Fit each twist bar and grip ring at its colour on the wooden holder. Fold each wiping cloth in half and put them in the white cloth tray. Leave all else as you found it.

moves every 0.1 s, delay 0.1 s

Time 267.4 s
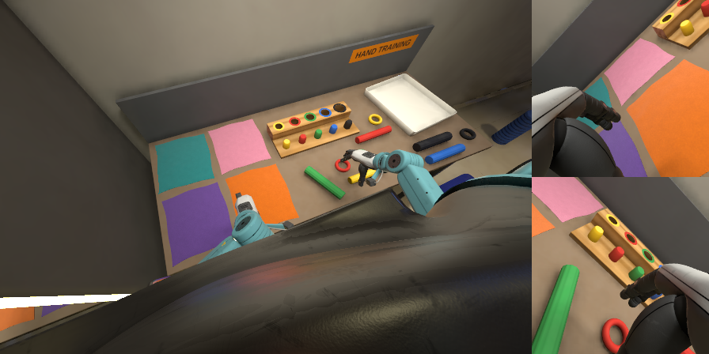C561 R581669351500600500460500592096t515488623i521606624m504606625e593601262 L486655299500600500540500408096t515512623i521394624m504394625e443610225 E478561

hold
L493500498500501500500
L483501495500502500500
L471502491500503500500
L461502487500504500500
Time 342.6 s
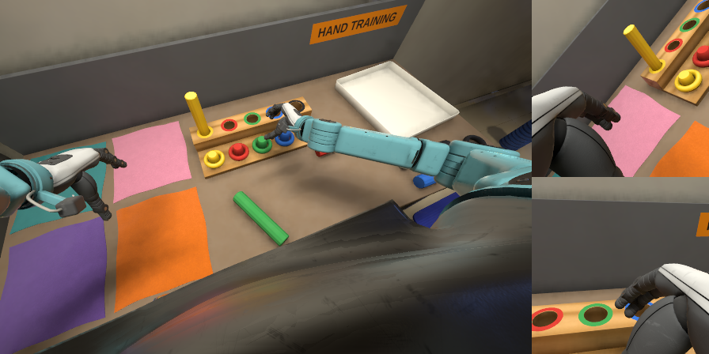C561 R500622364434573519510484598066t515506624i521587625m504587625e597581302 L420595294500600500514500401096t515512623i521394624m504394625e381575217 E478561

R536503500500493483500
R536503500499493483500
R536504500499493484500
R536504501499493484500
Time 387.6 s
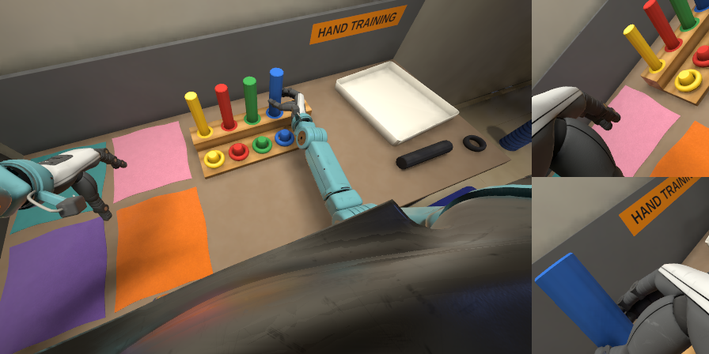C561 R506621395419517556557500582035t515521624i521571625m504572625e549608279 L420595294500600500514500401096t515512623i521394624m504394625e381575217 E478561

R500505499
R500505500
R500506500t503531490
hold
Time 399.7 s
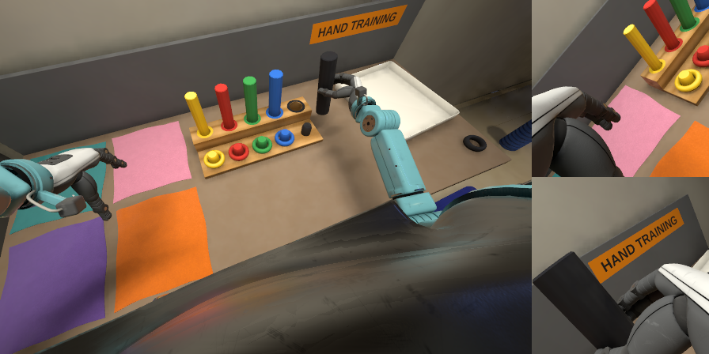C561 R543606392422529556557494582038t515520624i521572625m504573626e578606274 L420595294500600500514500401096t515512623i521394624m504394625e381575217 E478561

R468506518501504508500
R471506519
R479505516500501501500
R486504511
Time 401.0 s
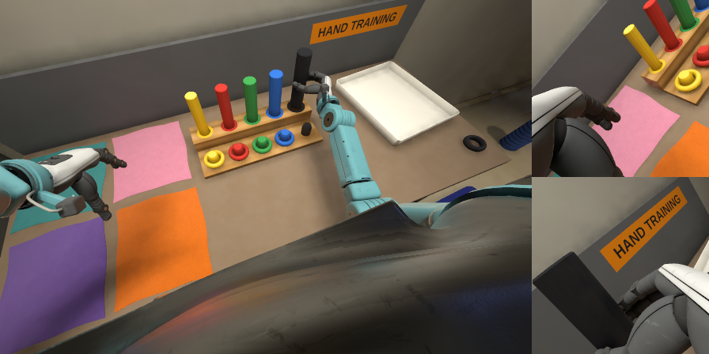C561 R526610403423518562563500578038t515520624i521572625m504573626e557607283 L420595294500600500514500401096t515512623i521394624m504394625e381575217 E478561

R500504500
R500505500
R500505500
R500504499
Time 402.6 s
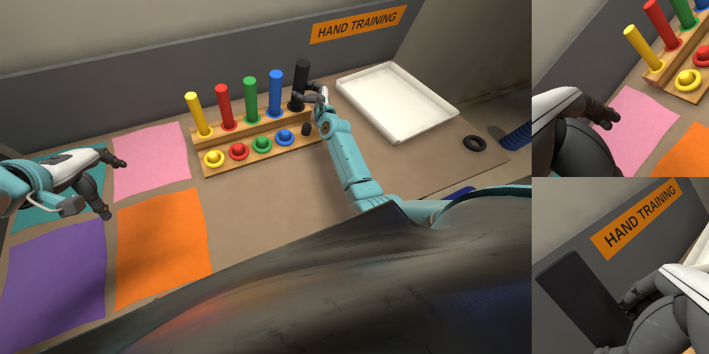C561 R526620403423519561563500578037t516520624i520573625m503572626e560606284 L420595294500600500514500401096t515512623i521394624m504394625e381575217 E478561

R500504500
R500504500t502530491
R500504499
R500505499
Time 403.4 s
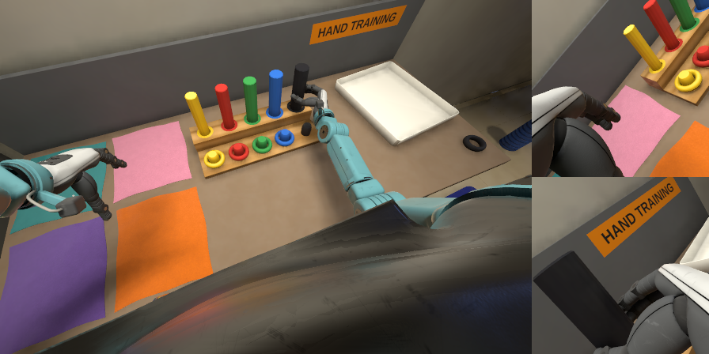C561 R526623403423518562563500578038t516520624i521572625m503572625e561606285 L420595294500600500514500401096t515512623i521394624m504394625e381575217 E478561

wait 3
R500500500
Rt501521495i500487497m501493498
Rt500505500i500497500m500498500
Rt500499500i500501500m500501500
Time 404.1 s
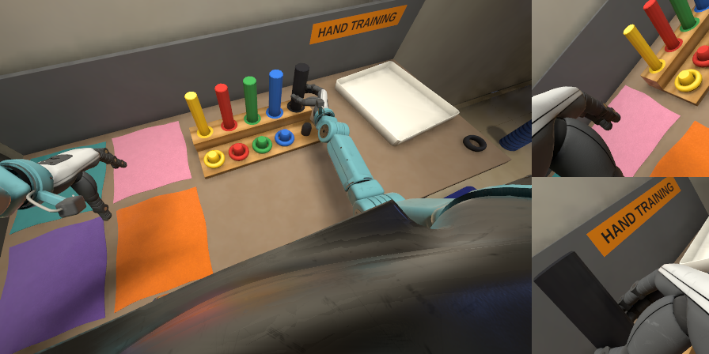C561 R526623403423519561563500578038t516520624i520573625m503573625e561606284 L420595294500600500514500401096t515512623i521394624m504394625e381575217 E478561

Rt500499500i500502500m500501500
R500501500t500500499i500502500m500502500
Rt500499500i500502500m500502500
Rt500495500i500506500m500507500
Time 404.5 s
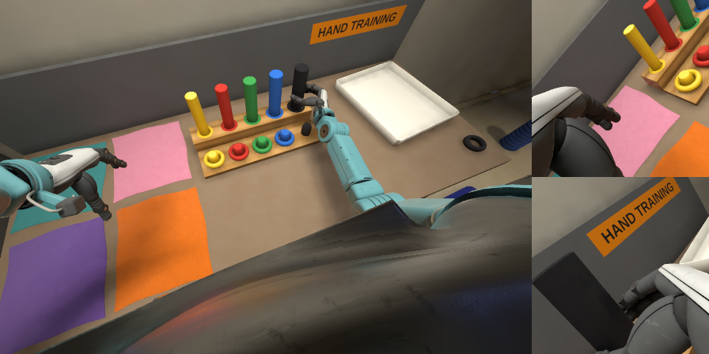C561 R526623403423519561563500578043t515516624i520575626m503575626e561606284 L420595294500600500514500401096t515512623i521394624m504394625e381575217 E478561

Rt500489500i500511500m500511500
Rt500487500i500511500m501511500
Rt500493500
Rt500499500
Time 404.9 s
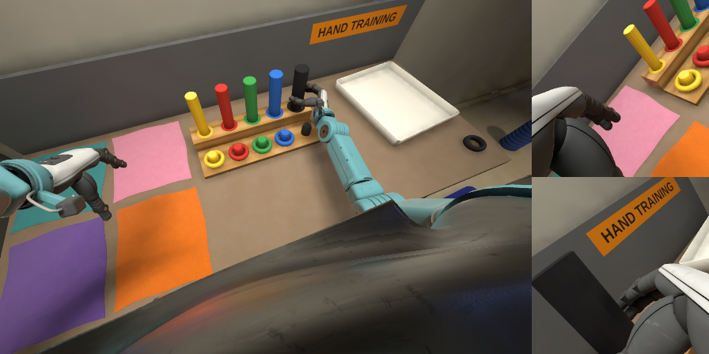C561 R526623403423519561563500578063t515507624i521585626m503585626e561606284 L420595294500600500514500401096t515512623i521394624m504394625e381575217 E478561

hold
hold
hold
R508497493t500496500i501504500m500504500
R517493486t500490500i501510500m500510500
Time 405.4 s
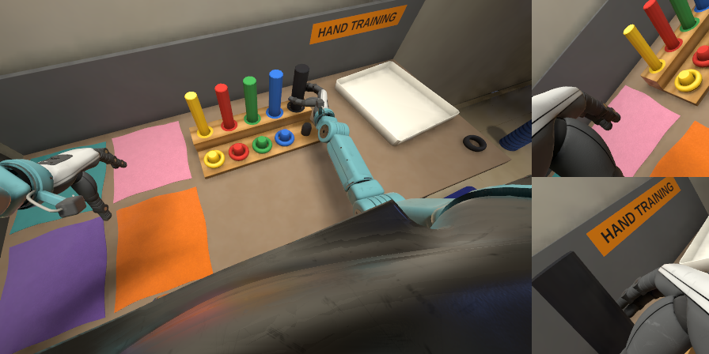C561 R527623403423519561563500578067t515506624i521588626m504588626e561606284 L420595294500600500514500401096t515512623i521394624m504394625e381575217 E478561

R526491479t500490500i500510500m500510500
R532490475500500499500
R536494474497499495500
R538498475493499491500
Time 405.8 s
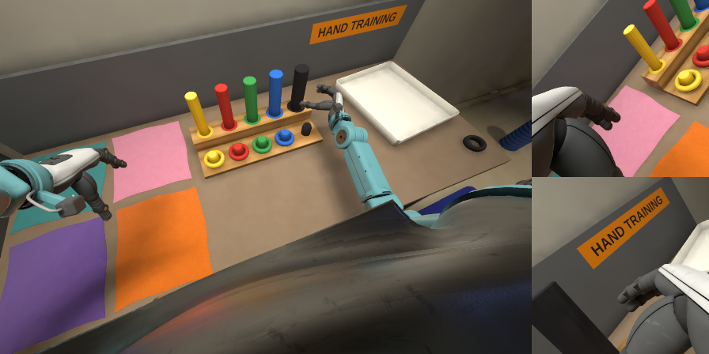C561 R539619394424521561563500578087t515496624i521598626m504598626e568608276 L420595294500600500514500401096t515512623i521394624m504394625e381575217 E478561

R539501476491500489500
R539502478490500487500
R539503479489499487500
R539504479489499487500
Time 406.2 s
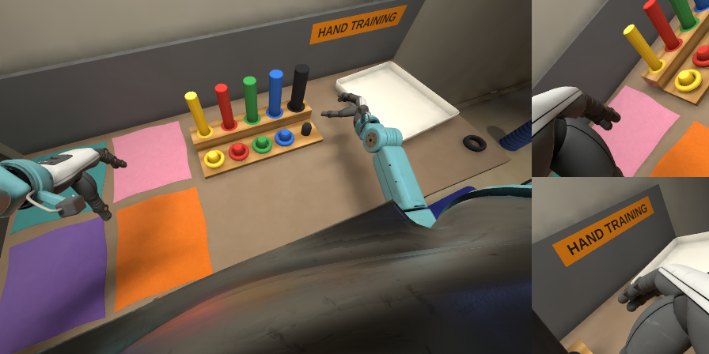C561 R556620384429542557562499578088t515495624i521598626m504598626e580607266 L420595294500600500514500401096t515512623i521394624m504394625e381575217 E478561

R539504478490500487500
R539503478490500487500
R539504479489499487500
R539504479489499487500e532479490
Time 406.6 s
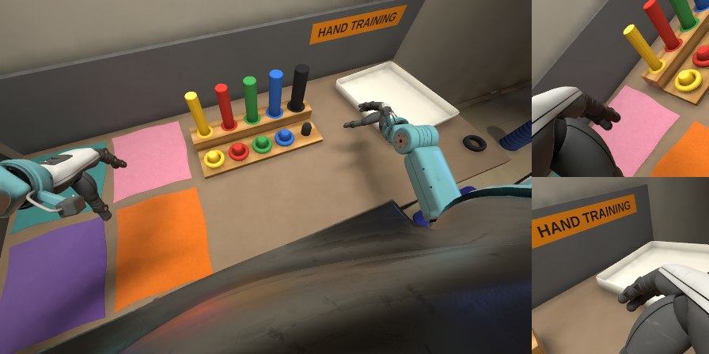C561 R573623375439563549562499579088t515495624i521598626m504598626e593601260 L420595294500600500514500401096t515512623i521394624m504394625e381575217 E478561

R538504479489500487500e529478490
R538504479490500487500
R538504479490499487500
R538504479489499486500
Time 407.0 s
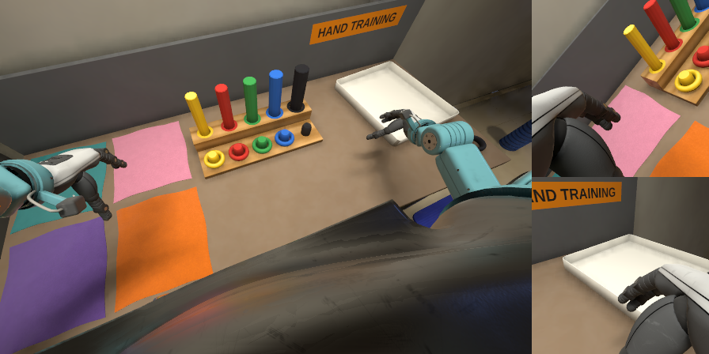C561 R590625365453580538561499579088t515495624i521598626m504598626e605593256 L420595294500600500514500401096t515512623i521394624m504394625e381575217 E478561

R538504480489500486500
R538505480489500487500
R538505479489500487500
R539505479489500487500
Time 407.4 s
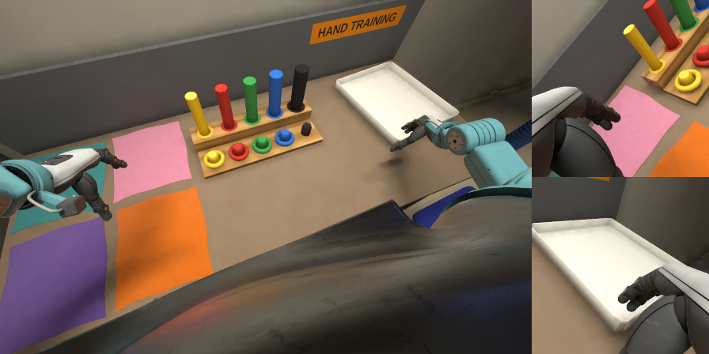C561 R608628356470592524560499580088t515495624i521598626m504598626e613584252 L420595294500600500514500401096t515512623i521394624m504394625e381575217 E478561

R539506479489500486500
R538506479490500487500
R534505481490499488500
R529504484491499489500
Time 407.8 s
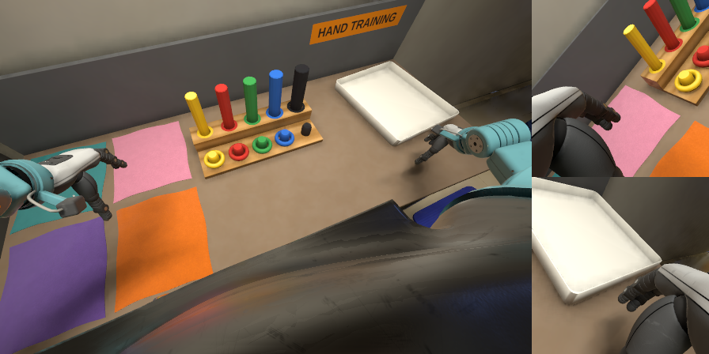C561 R625630347488599509560500580088t515495624i521598626m504598626e618578250 L420595294500600500514500401096t515512623i521394624m504394625e381575217 E478561

R522503488493500492500e507489499
R517502491496500494500
R509501495498500497500
hold
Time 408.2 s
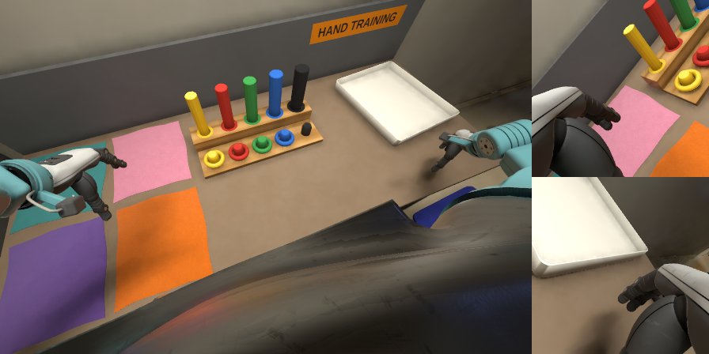C561 R634631342499600501560500580088t515495624i521598626m504598626e621573249 L420595294500600500514500401096t515512623i521394624m504394625e381575217 E478561

hold
hold
B500496500
B500485500
B500470500
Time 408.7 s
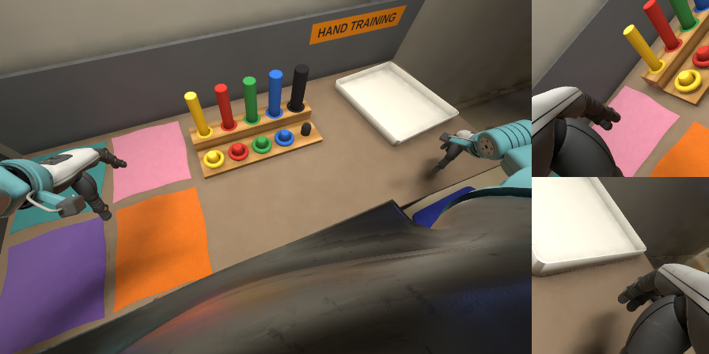C561 R635631342500600501560500580088t515495624i521598626m504598626e621573249 L421595294500600500514500401096t515512623i521394624m504394625e381575217 E478561

R503503501 B500457500
B500448500
B500445500
B500447500
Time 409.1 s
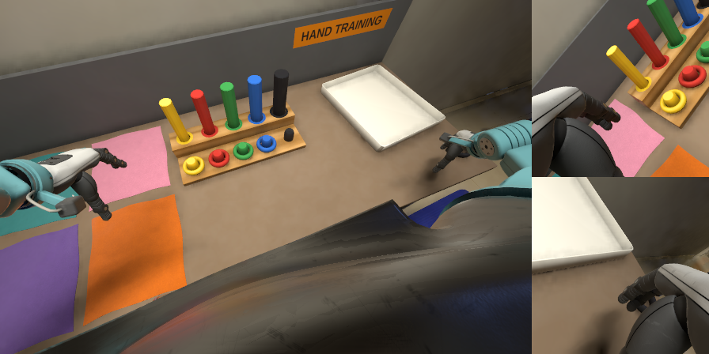C561 R634631342500600501560500580088t515495624i521598626m504598626e618573248 L420595294500600500514500401096t515512623i521394624m504394625e378575216 E478561

B500454500
B500465500
B500480500
hold
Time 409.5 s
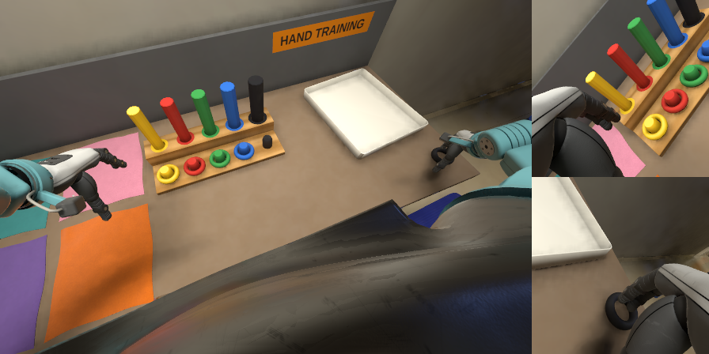C561 R634632342499600500560500580088t515495624i521598626m504598626e619573248 L420595294500600500514500401096t515512623i521394624m504394625e379575216 E478561

hold
hold
hold
hold
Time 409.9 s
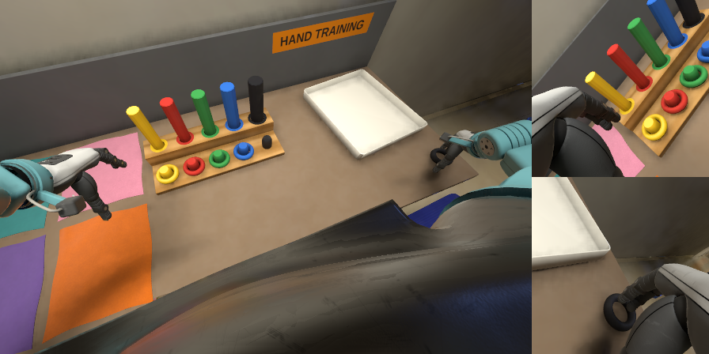C561 R634631342500600501560500580088t515495624i521598626m504598626e621573249 L420595294500600500514500401096t515512623i521394624m504394625e381575217 E478561

hold
hold
R508502505
R517504512
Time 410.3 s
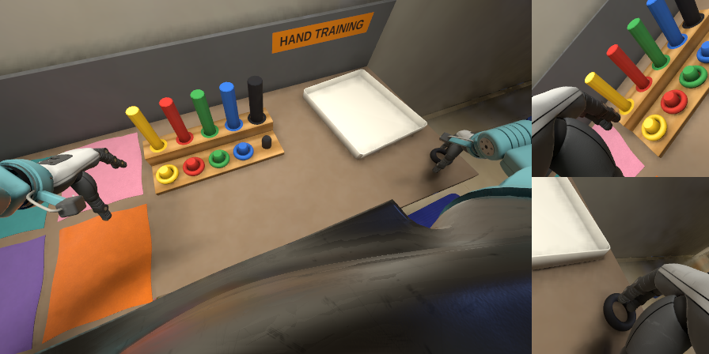C561 R634631342500600501560500580088t515495624i521598626m504598626e621573249 L420595294500600500514500401096t515512623i521394624m504394625e381575217 E478561

R525506518
R530508522
R533509524
R533510523500501499500
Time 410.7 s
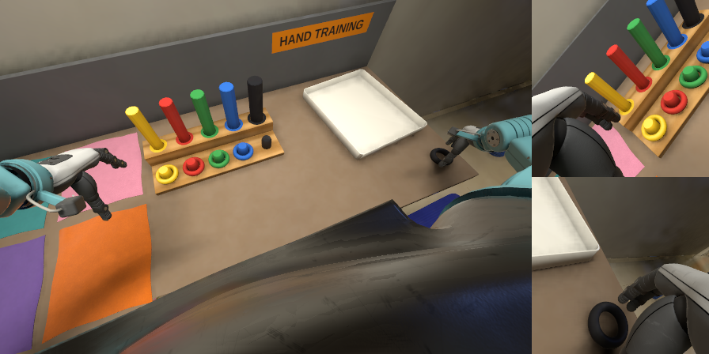C561 R644634349499600500560500580088t515495624i521598626m504598626e622572258 L420595294500600500514500401096t515512623i521394624m504394625e381575217 E478561

R524517517
R514523509
R506523504
R502518501
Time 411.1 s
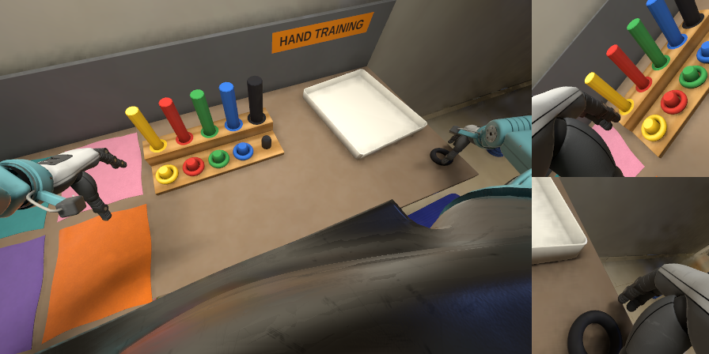C561 R654642356500600500560500580088t515495624i521598626m504598626e621572270 L420595294500600500514500401096t515512623i521394624m504394625e381575217 E478561

R500514500
R499511499
R499508500
R500506500
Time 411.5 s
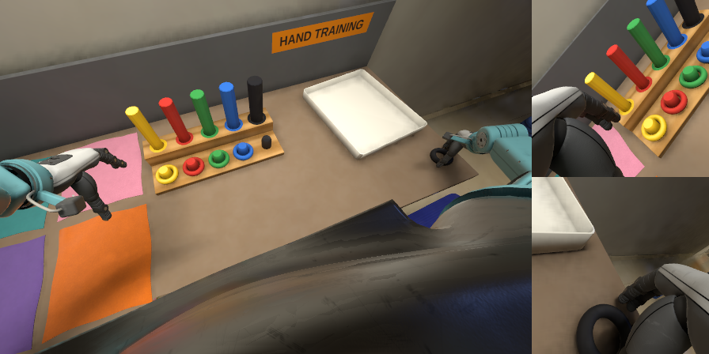C561 R654648357500600500560500580088t515495624i521598626m504598626e619575272 L420595294500600500514500401096t515512623i521394624m504394625e381575217 E478561

hold
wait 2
R500501499t500506500i500496500m500496500
Rt500511500i500490500m500490500
Rt500511500i500490500m500489500
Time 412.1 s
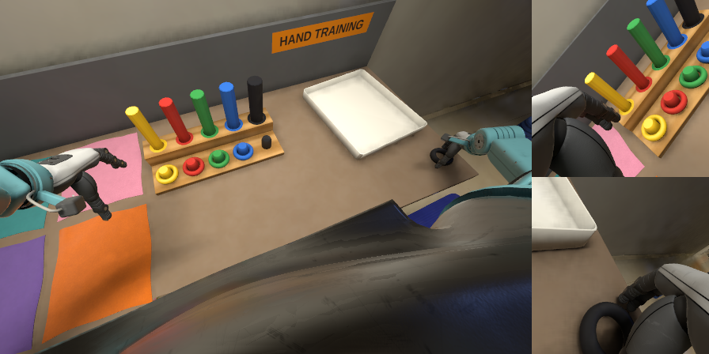C561 R654649357500600500560500580086t515496624i521597626m504598626e618575273 L420595294500600500514500401096t515512623i521394624m504394625e381575217 E478561

Rt500502500i501500500m500500499
R500500500t500506500i500497500m500499499
Rt500512500i500494500m500497499
Rt500514500i500491500
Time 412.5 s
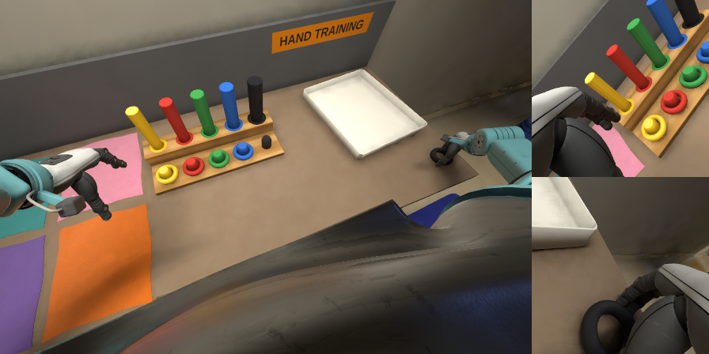C561 R655649356500600500560500580071t515504625i521591626m504591625e618575273 L420595294500600500514500401096t515512623i521394624m504394625e381575217 E478561

Rt501513499i500491500m500495500
Ri500491500m500495500
Rt501512499i500490500m500495500
hold
Rt500509500i499493500m500497500
R500498500t500505500i499496500m500498500
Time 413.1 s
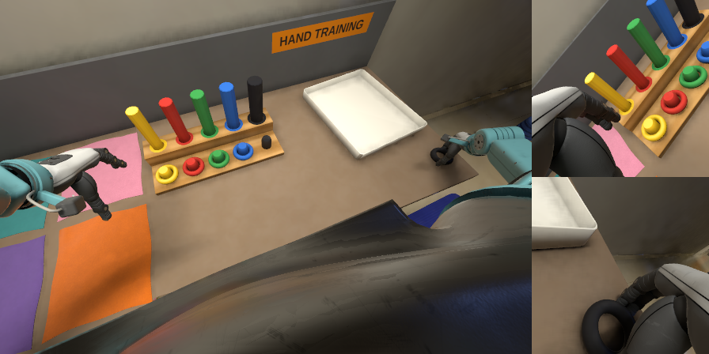C561 R654649356500600500560500580064t515509624i521588626m504588625e618575273 L420595294500600500514500401096t515512623i521394624m504394625e381575217 E478561

R500489500t500503500i500497500m500499500
R499478500t500503500i500498500e510486493
R498466500
R495459500t500506500i500496500
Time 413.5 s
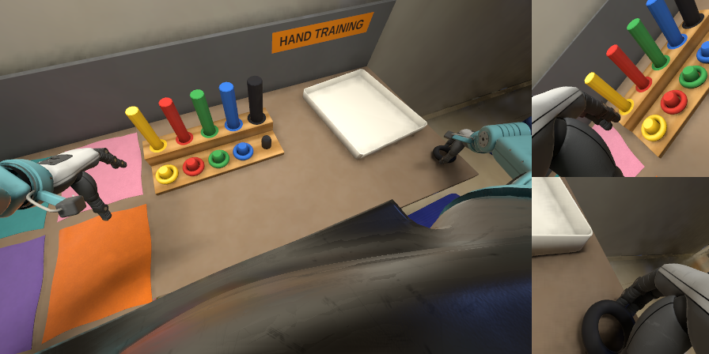C561 R654645356500600500560500580065t515508624i521588626m504588625e620573271 L420595294500600500514500401096t515512623i521394624m504394625e381575217 E478561

R484462501500499500500t501508500i500495500m500498500
R471471502t501509500i500494500
R461484503499499500500
R456494504499498501500m500497500
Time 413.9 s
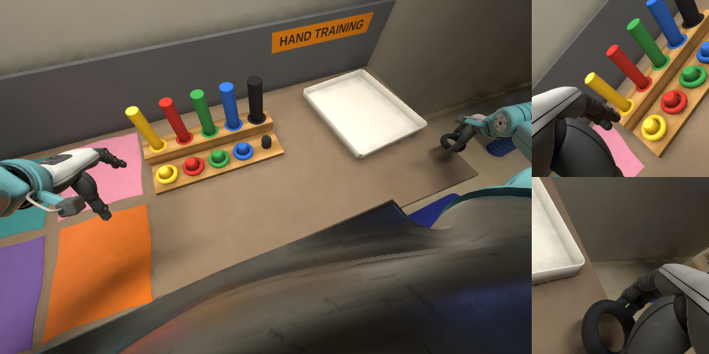C561 R650631357501600501560499580065t515508624i521588626m504588625e624568266 L420595294500600500514500401096t515512623i521394624m504394625e381575217 E478561

R453499504
R453500504500498500500
R453501503500498500500t500507500e497504505
R453500503i500495500e497503508
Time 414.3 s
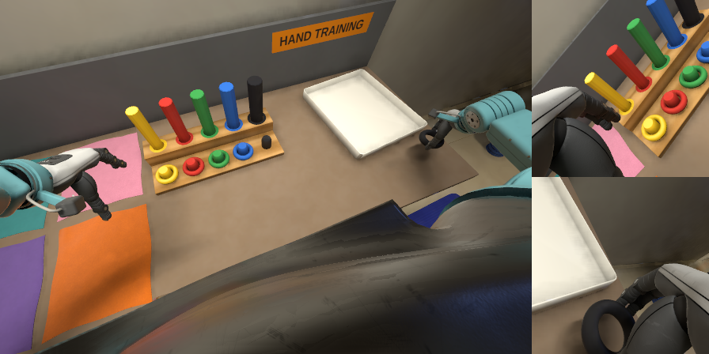C561 R628628358501600500558500582064t515508625i521588626m504588625e622570265 L420595294500600500514500401096t515512623i521394624m504394625e381575217 E478561

R454500503500499501500t500506500e496504511
R454500504500498501500i500496500m500498500
R453500504500498500500
R453500503500498500500
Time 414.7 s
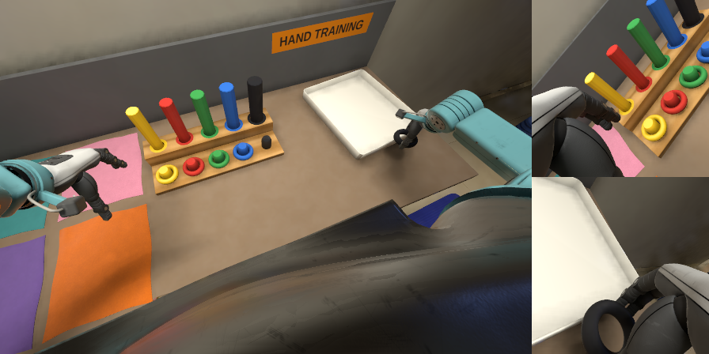C561 R608628359500600500556500583064t515508625i521587626m504587625e620572270 L420595294500600500514500401096t515512623i521394624m504394625e381575217 E478561

R454500503
R454500503500498501500
R453500504
R453500503499498501500
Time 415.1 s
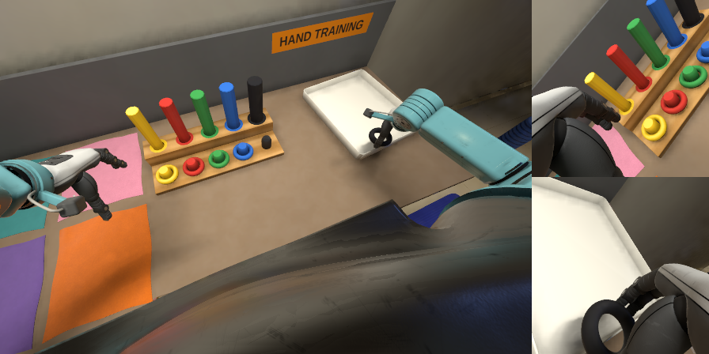C561 R588628360500600500554499584065t515508625i521588626m504588625e615577277 L420595294500600500514500401096t515512623i521394624m504394625e381575217 E478561

R453499503499498500500
R453500503500498500500
R453500504500498501500e473517520
R454500504500498501500
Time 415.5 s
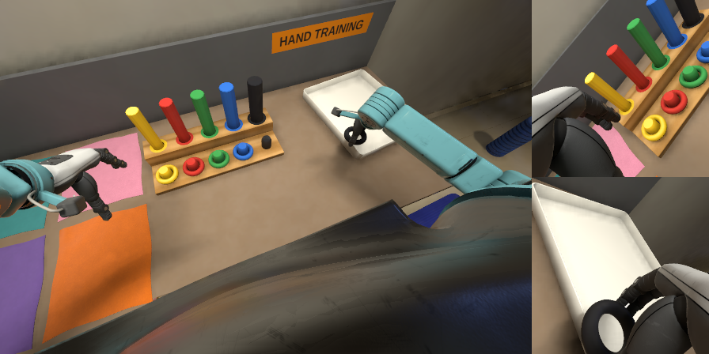C561 R568628361500600500552500585065t515508625i521588625m504588625e605586285 L420595294500600500514500401096t515512623i521394624m504394625e381575217 E478561

R454500504
R453500503500498500500
R453500503500498500500
R453500503500498500500
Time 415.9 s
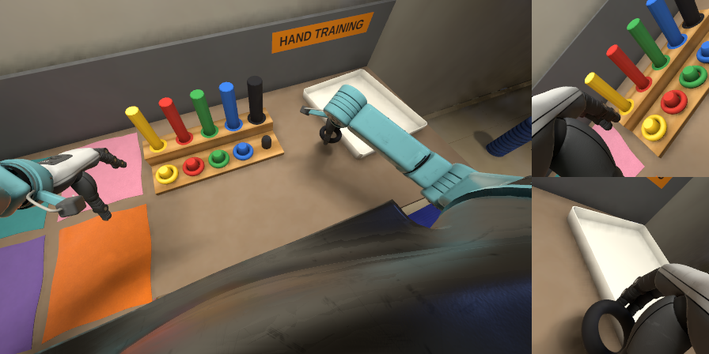C561 R548628362500600500550500587065t515508625i521588625m504588625e591592293 L420595294500600500514500401096t515512623i521394624m504394625e381575217 E478561

R453500503
R454500503500498501500
R454500503e464502514
R453500503500498500500t501507500i499495500
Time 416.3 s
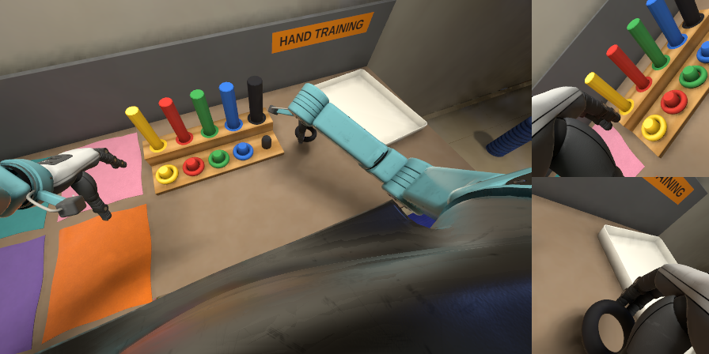C561 R528628363500600500548500588065t515508625i521588625m504588625e574596299 L420595294500600500514500401096t515512623i521394624m504394625e381575217 E478561

R453499504
R454500503500498500500
R460503502
R468507502
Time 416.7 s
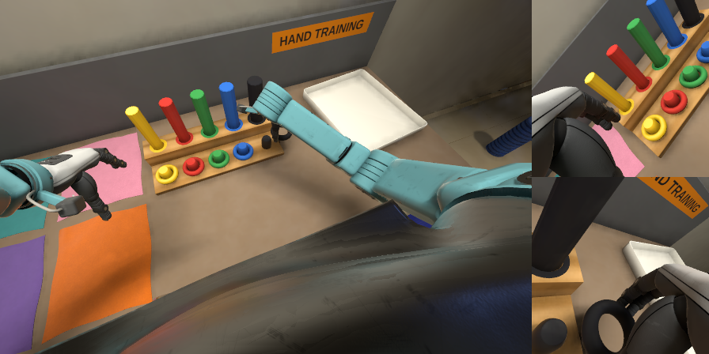C561 R508628364500600499546501589065t516508625i521588625m504588625e557596303 L420595294500600500514500401096t515512623i521394624m504394625e381575217 E478561

R479512502
R489514501501499501500
R496510500
hold
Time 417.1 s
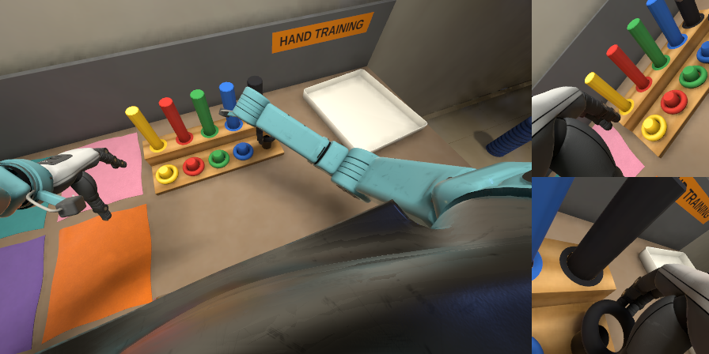C561 R498632364500600500545500589065t516508625i521588625m504588625e549595303 L420595294500600500514500401096t515512623i521394624m504394625e381575217 E478561

hold
R500500500
R501502500500501500500
R501504501
R501506501
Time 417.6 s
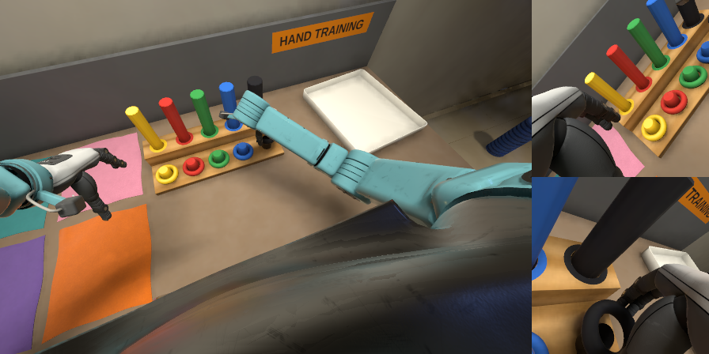C561 R498634364500600500545500590065t516508625i521588625m504588625e549596303 L420595294500600500514500401096t515512623i521394624m504394625e381575217 E478561

R500506501t499507500i500495500
R500506500
R500505500
R500506500
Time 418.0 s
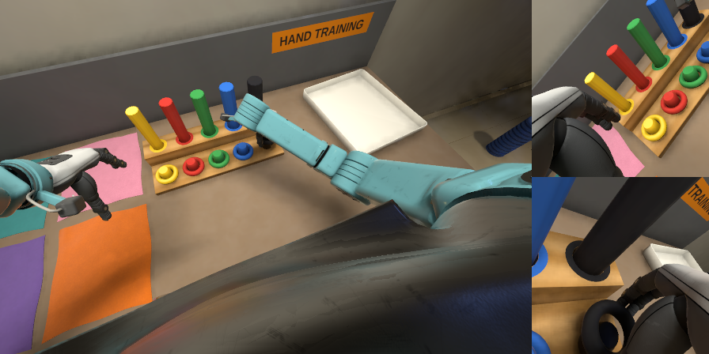C561 R498636365500600500545500589065t515508625i521588625m504588625e549596302 L420595294500600500514500401096t515512623i521394624m504394625e381575217 E478561

R500506500
R500506500t501508500m500497499
R500505500
R500505500t501510499i500494500
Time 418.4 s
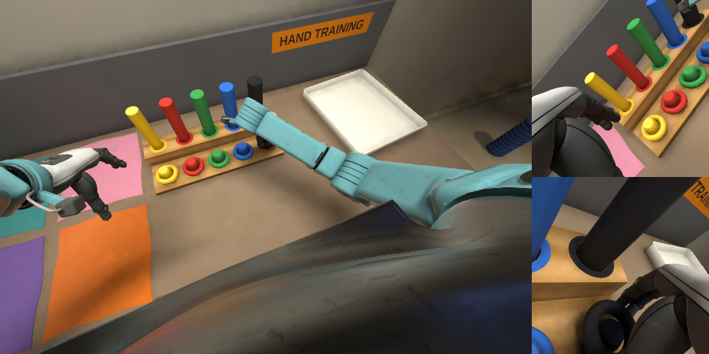C561 R498639365500600500545500589065t515507625i521588625m504588625e548596302 L420595294500600500514500401096t515512623i521394624m504394625e381575217 E478561

R501506500t500511499i500493500
R500506500
R500506500t500510500
R500505500t501507500i500495500
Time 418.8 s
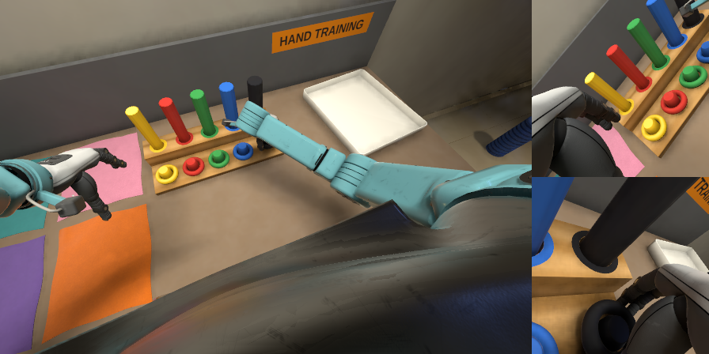C561 R498641365500600500545500589065t515507624i521588625m504588625e548597301 L420595294500600500514500401096t515512623i521394624m504394625e381575217 E478561

R500505500t501506500i500496500m500498500
R500505500
R500506500t500507500
R500506500t500508500i500495500e500498502
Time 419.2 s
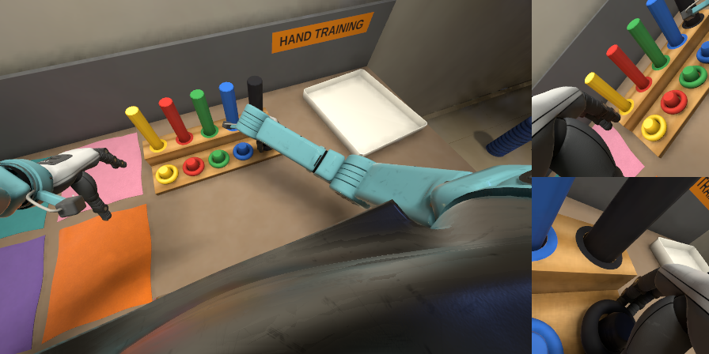C561 R498644365500600500545500589066t515507624i521588625m504588625e548597301 L420595294500600500514500401096t515512623i521394624m504394625e381575217 E478561

R500505500t500509500e500498502
Re500499501
Rt500508500
Ri499495500
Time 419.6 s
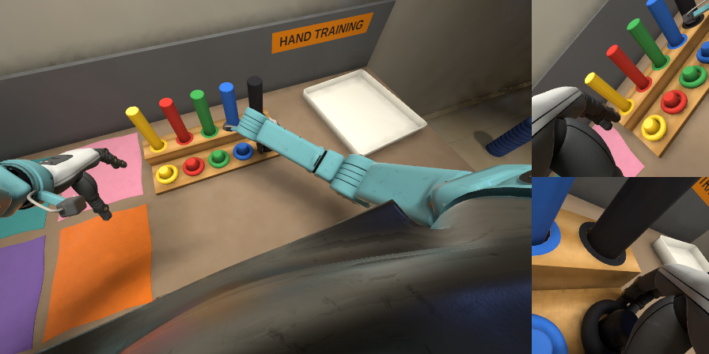C561 R498646365500600500545500589066t515507624i521588625m504588625e548597301 L420595294500600500514500401096t515512623i521394624m504394625e381575217 E478561

hold
R500501500500500499500t500505500i500497500
Rt500501500i500499500m500499500
Rt500499500i500501500m500501500
Rt500499500i500502500m500502500
Rt500498500i500502500m500503500
Rt500497500i500503500m500503500
Rt500492500i500507500m500508500
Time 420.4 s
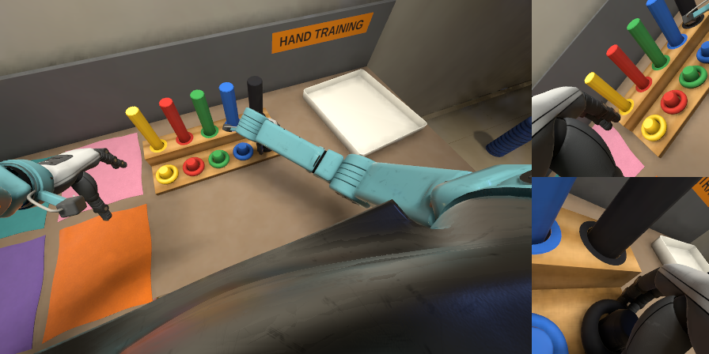C561 R498646365501600500545500589070t515505624i521590625m504590625e548597301 L420595294500600500514500401096t515512623i521394624m504394625e381575217 E478561

Rm500510500
Rm501510500
Rm501507500
R500495500
